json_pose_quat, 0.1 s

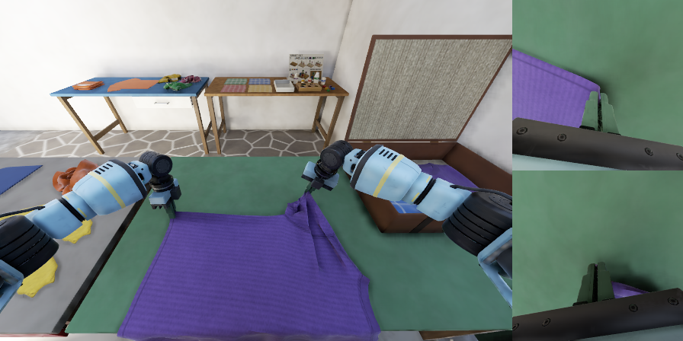R 624 -206 876, 20 15 -97, -40 -89 -22, 3. L 535 307 842, -21 -1 -98, 98 2 -21, 3. Base. Head 0 41. Camera 173 1 1378, 75 0 -66, 0 -100 0
{"right": {"position": [0.624, -0.206, 0.876], "rotation": [0.096, -0.969, 0.214, -0.081], "gripper": 0.003}, "left": {"position": [0.535, 0.307, 0.842], "rotation": [0.074, -0.696, -0.709, 0.079], "gripper": 0.003}, "base": [0.000, 0.000, 0.000], "head": [0.000, 0.722]}

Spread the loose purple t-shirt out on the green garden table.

{"right": {"position": [0.622, -0.207, 0.878], "rotation": [0.096, -0.969, 0.213, -0.083]}, "left": {"position": [0.533, 0.306, 0.844], "rotation": [0.072, -0.697, -0.710, 0.077], "gripper": 0.000}, "base": [-0.002, 0.000, 0.000], "head": [0.000, 0.719]}
